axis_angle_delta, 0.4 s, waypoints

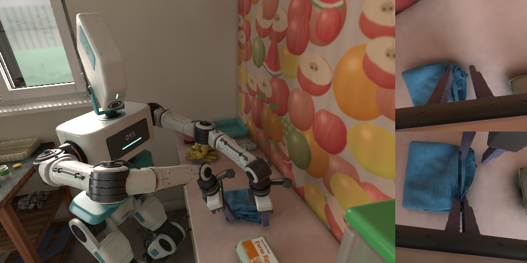R 516 78 25, 28 30 -91, 48 -87 -14, 6. L 629 121 30, 4 26 -97, 47 -86 -21, 42. Base. Camera 777 -532 701, -48 77 -43, 86 50 -8

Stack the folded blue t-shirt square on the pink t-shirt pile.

right position: 0.0 0.0 0.0; gripper: 0.5
left position: 0.2 0.1 -1.0; rotation: -0.19 -0.94 -0.27 0.2
base: 0.0 0.0 0.0
